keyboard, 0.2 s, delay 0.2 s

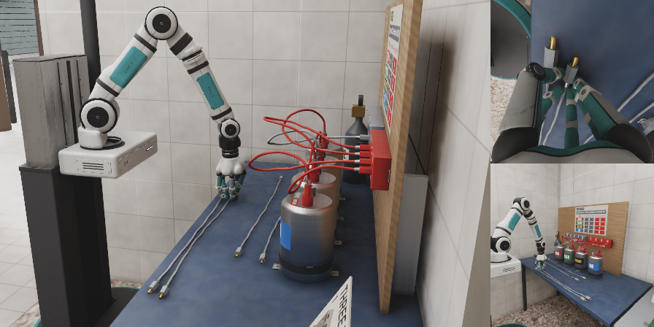R -42 615 1596, 5 100 -1, 63 -4 -77, 17, tips 0 -32 147, 11 -2 152, 4 7 151, -8 7 151, -21 -8 148. Base. Camera 635, 0 29 96, 100 0 0

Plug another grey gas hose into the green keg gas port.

> r27 thumb 0 12 -5 index -16 5 -12 middle -11 -15 -12 ring 11 -14 -12 little 15 5 -10
